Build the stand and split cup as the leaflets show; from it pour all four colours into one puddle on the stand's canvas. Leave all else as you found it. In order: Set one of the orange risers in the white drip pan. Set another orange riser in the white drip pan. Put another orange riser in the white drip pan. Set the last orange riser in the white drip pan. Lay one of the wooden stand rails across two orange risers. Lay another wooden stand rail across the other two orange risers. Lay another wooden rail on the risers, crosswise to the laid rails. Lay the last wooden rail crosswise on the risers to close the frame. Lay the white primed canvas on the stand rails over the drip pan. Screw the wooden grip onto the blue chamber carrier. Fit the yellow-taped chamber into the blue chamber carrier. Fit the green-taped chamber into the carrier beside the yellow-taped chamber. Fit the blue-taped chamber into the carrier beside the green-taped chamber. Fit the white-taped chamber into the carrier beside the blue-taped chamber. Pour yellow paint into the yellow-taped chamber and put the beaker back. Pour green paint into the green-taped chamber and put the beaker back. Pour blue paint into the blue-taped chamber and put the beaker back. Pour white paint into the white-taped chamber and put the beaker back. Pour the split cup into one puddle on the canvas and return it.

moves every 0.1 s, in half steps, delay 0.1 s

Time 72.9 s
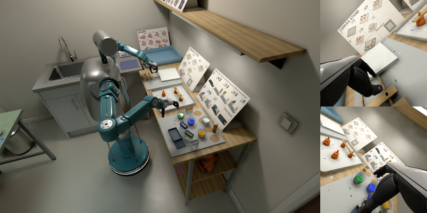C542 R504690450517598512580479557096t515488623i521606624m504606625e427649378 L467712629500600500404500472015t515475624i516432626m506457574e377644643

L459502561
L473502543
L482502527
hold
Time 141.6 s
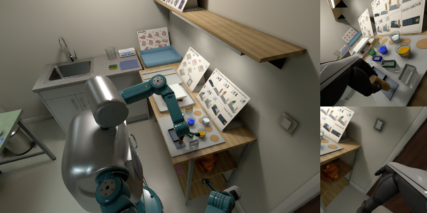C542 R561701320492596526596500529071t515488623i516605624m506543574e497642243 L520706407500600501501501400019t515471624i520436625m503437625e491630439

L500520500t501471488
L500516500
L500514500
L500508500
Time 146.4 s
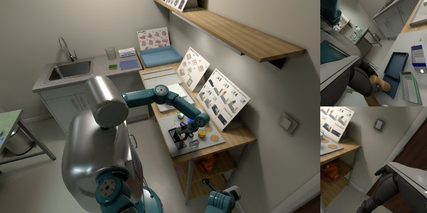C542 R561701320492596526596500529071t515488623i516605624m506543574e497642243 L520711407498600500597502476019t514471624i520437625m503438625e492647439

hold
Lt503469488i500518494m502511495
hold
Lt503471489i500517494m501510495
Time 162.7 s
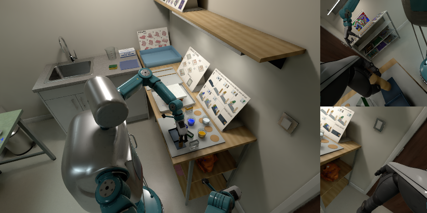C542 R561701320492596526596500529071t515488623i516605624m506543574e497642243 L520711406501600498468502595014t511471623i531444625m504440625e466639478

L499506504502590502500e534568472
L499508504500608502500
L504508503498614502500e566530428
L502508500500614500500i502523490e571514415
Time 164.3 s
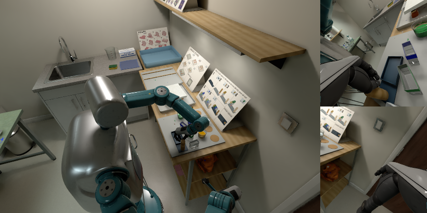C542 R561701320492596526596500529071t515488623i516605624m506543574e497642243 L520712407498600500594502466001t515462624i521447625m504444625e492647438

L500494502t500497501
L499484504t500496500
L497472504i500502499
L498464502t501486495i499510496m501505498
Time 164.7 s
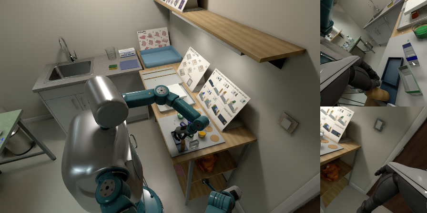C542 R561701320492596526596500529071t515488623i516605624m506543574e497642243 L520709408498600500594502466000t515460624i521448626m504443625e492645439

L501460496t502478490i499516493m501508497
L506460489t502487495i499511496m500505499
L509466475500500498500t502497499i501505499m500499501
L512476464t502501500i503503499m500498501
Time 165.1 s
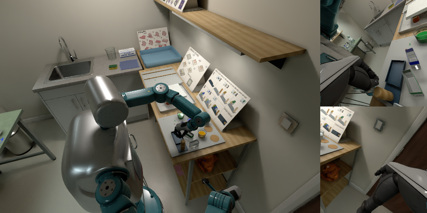C542 R561701320492596526596500529071t515488623i516605624m506543574e497642243 L521701405499600500594501466000t514457623i520449626m504447624e492642438

L510486469498500498500
Lt501499499
L502500498500500498500
Li500499500
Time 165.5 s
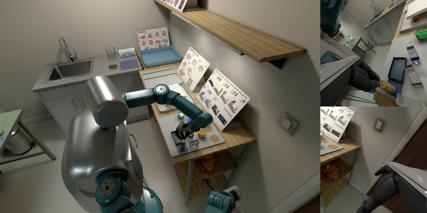C542 R561701320492596526596500529071t515488623i516605624m506543574e497642243 L522699401500600500594500466000t514461624i521452625m504446624e493641434

L500500500
L500500500500494500500t501497499i501498500e497494504
L500500500500474500500t501504500i501489502m500493501e496496509
L500500500500448500500t501515500i502478502m500485501
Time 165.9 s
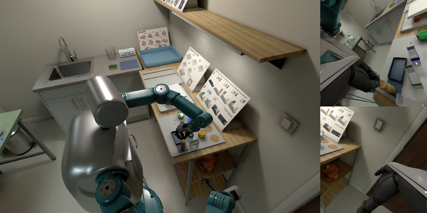C542 R561701320492596526596500529071t515488623i516605624m506543574e497642243 L522699401500600500596500473000t514462624i521451625m504445625e493641435

L500502500500420500500t501520500i502475502m500482501
L500502500500400500500i500480499m500486500e482508560
L500500502498392500500
L500498502498390500500e463496588
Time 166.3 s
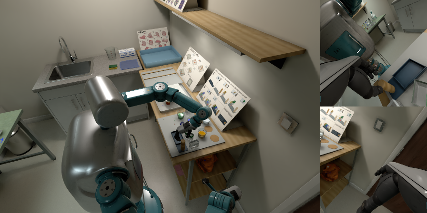C542 R561701320492596527596500529071t515488623i516605624m506543574e497642243 L522699401500600501593499538039t515480624i522426626m504426625e490642446

L498500500498390500500i499499499
L500500500500390500500
L500498498498390500500t501499500i499501499e441486586
L500498500498390500500
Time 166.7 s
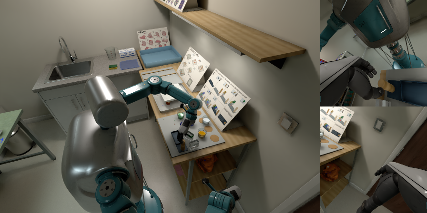C542 R561701320492596527596500529071t515488623i516605624m506543574e497642243 L522699401500600501539499592041t515482624i521425625m504426625e480641464

L500500500498392500500e437462567
L500500500498396500500
L500500498498412500500e465438523
L500498498498428500500e480422496
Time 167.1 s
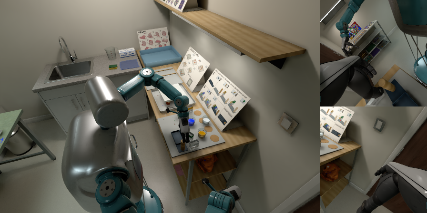C542 R561701320492596526596500529071t515488623i516605624m506543574e497642243 L522700401500600500468500595040t515481624i521426625m504426625e469631474

L500498498500434500500
L500500500500440500500
L498498500500448500500e498440471
L498500500500452502500e499490496
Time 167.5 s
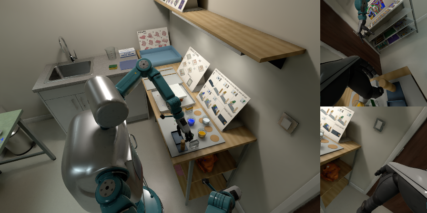C542 R561701320492596526596500529071t515488623i516605624m506543574e497642243 L522699401500600501432499573040t515481624i521426625m504426625e468614468

L500500498498452500500e501530515
L502502500498444500500e503554525
L502500500500422500500e519558508
L504498501500400498500
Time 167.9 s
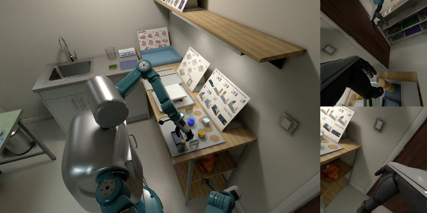C542 R561701320492596526596500529071t515488623i516605624m506543574e497642243 L522700401499600500408499539040t515481624i521426625m504426625e469623471

L504498499500390498500
L502498498500388498500e562504425
L500500500500390500500
L500500500500390500500e555502413
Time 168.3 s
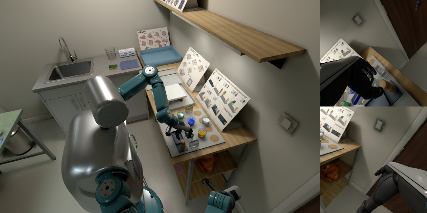C542 R561701320492596526596500529071t515488623i516605624m506543574e497642243 L522699401500600499407500462040t515481624i521426625m504426625e481626458

L500502500500390500500
L498502500502396500500e537502418
L498502500502416502500
L500498500502440500500
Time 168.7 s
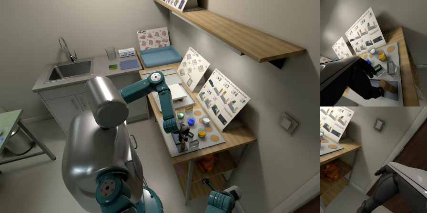C542 R561701320492596526596500529071t515488623i516605624m506543574e497643243 L522699401500600500455500411040t515481624i521426625m504426625e489627443

L500500500500470500500
hold
hold
R500500500
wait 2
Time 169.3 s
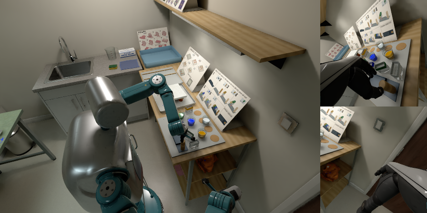C542 R561701320492596526596500529071t515488623i516605624m506543574e497643243 L522699401500600500467500406040t515481624i521426625m504426625e490628441

hold
L498516498
L498532498t500495500i500503500m500502500
L500542498t500499500i500501500m500501500
L502540500t500494500i500503500m500502500
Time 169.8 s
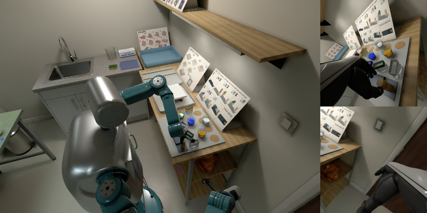C542 R561701320492596526596500529071t515488623i516605624m506543574e497643243 L522705401500600500467500406036t516478624i521428625m504427625e491631440

L500534500t500502500i500499500m499500500
L500526500m499500500
L500514500m500499500
hold
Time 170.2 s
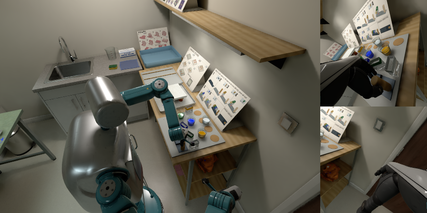C542 R561701320492596526596500529071t515488623i516605624m506543574e497643243 L522710401500600500467500406037t515479624i521427625m504427625e491635439

hold
Lt500498500i500502500m500503500
Lt500496500i500504500m500505500
Lm500505500
Lt500497500i500504500m500505500
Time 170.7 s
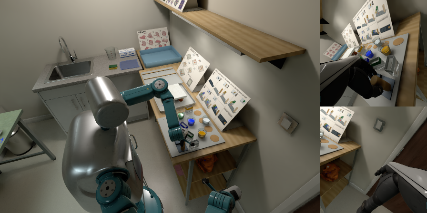C542 R561701320492596526596500529071t515488623i516605624m506543574e497643243 L522710401500600500467500406032t515477624i521430625m504431625e491635439

Lt500497500i500504500m500505500
Li500504500m500505500
Lt500497500i500504500m500505500
Lt500502500i500504500m500505500
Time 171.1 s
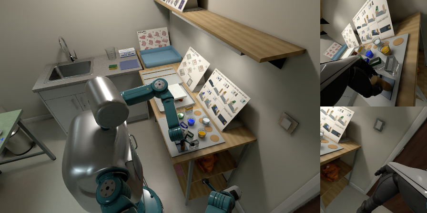C542 R561701320492596526596500529071t515488623i516605624m506543574e497643243 L522710401500600500467500406024t516475624i521434625m504436625e491635439

Li500504500m500505500
Lt500496499i500502499m500502499
Lt501482496i500507498m500504498
Lt502471491i500514495m500506496
Lt503469490i499517494m501509496
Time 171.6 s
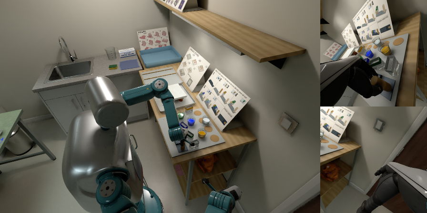C542 R561701320492596526596500529071t515488623i516605624m506543574e497643243 L522710401500600500467500406021t516473624i521437625m504438625e491635439

Li499518493m501511495
Lt502478493i499514495m501509497
Lt501481494i500513496
hold
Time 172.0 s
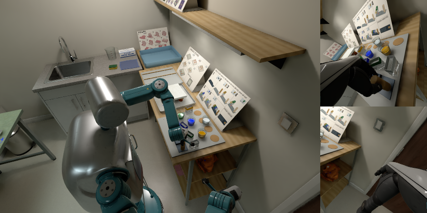C542 R561701320492596526596500529071t515488623i516605624m506543574e497643243 L522710401500600500467500406019t516472624i521437625m504438625e491635439

L500498500t501480494i499513496
L500500500500502500500
L500504498500514500500e498492502
L500508498500534500500
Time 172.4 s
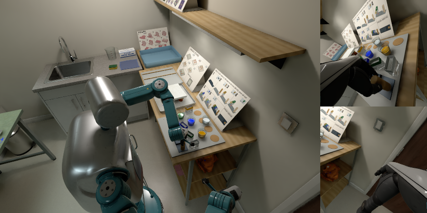C542 R561701320492596526596500529071t515488623i516605624m506543574e497642243 L522710401500600500463500407020t516472624i521437625m504438626e491634440

L500510500500568500500t502478493i499514495
L500510500500598502500t502475491i499516494m500510495e474494566
L500508500500614502500t502473490i499518493m500511495e462494584
L500508500500616500500t503471489e453490590
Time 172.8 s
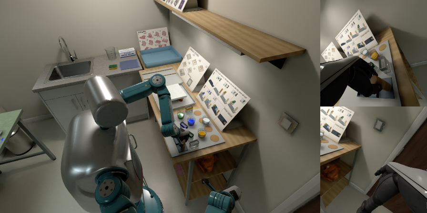C542 R561701320492596526596500529071t515488623i516605624m506543574e497642243 L523710401500600500417500445019t516472624i521437625m504439625e486631451

Re500504500 L498508500500618500500e448488585
L498508500500618500500e443486578
L498508502500618500500e447480560
L498510502500612502500
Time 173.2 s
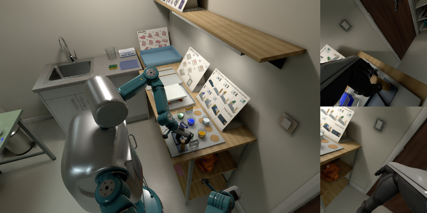C542 R561701320492596526596500529071t515488623i516605624m506543574e497642243 L522710400500600500403500524019t516472624i521437625m503439625e475627466

L498508502500580500500
L500508502500544500500
L500508502500524500500
L500508502500520500500
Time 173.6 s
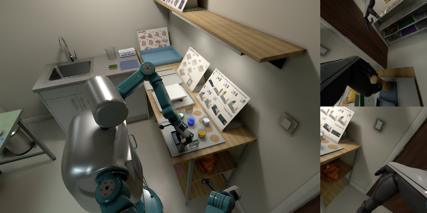C542 R561701320492596526596500529071t515488623i516605624m506543574e497642243 L522710400500600500420500561019t516472624i521437625m503439625e473621467

L500508502500520502500
L500508502500520502500
L498508500500520500500
L498510502502520500500e510476471
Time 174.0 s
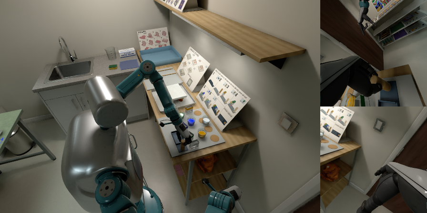C542 R561701320492596526596500529071t515488623i516605624m506543574e497642243 L522710400500600500430500571019t516472624i521437625m503439625e474615462

L498510502502520502500e510480473
L500508500500520500500t501472489i499518493e506502493
L502508498500520500500e497544534
L502508500500526500500e489584565
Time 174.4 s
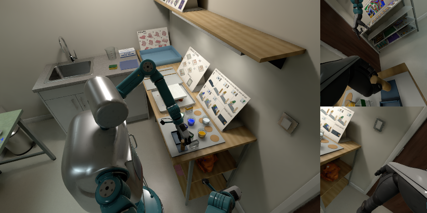C542 R561701320492596526596500529071t515488623i516605624m506543574e497642243 L522710400501600500440500580019t516472624i521437625m503439625e474615462

L500508502500540502500e485616572
L500508502500552502500e486624556
L500508502500558502500e494610531
L500508502500568500500e507596504
